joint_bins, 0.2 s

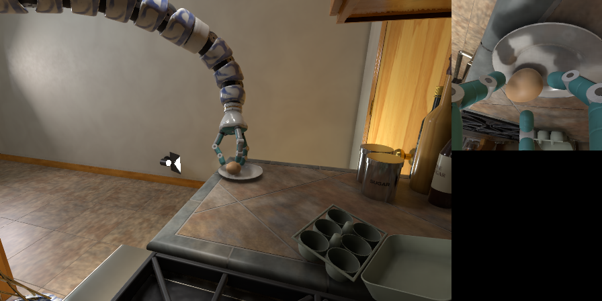R joints 14 31 -8 -7 -25 -26 50, 838 -383 48, -22 -44 -87, 78 -61 12, 54, tips 0 -35 147, 30 17 147, -30 17 146. Torso joints 726. Camera 482 -1030 318, 43 85 -31, 89 -45 -1

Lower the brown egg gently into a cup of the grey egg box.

128 127 129 128 127 129 128 97 128 128 128 128 128 128 128 128 128 128
